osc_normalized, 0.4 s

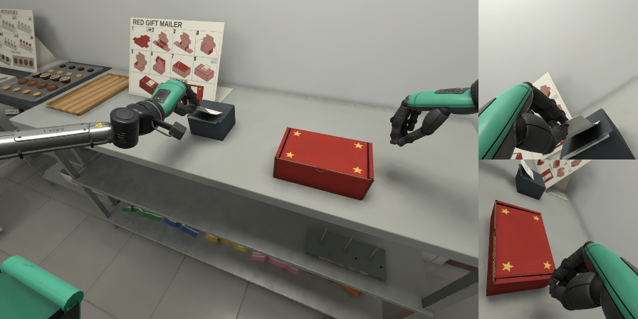R 595 -139 1018, 2 11 -99, 57 81 11, 0, tips 15 43 124, 21 52 126, 4 50 125, -13 51 121, -28 53 110. L 580 364 1020, 71 -1 -70, -70 0 -71, 0, tips 16 -41 123, 23 -50 125, 4 -53 125, -12 -47 120, -28 -49 110. Base. Head 22 38. Camera 123 32 1326, 66 29 -69, 37 -93 -4

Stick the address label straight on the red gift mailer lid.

[0.000, 0.000, 0.000, 0.000, 0.000, 0.000, 1.00, 0.000, 0.000, 0.000, 0.000, 0.000, 0.000, 0.000, 0.000, 0.000, 0.000, 0.000, 0.000, 0.000, 0.000, 0.000, -0.114, 0.001, 0.269, -0.005, -0.117, 0.003, 1.00, 0.001, 0.005, 0.006, 0.000, 0.000, 0.000, 0.000, 0.000, 0.000, 0.000, 0.000, 0.000, 0.000, 0.000, 0.000, 0.000, 0.000, 0.000, 0.000, 0.000]
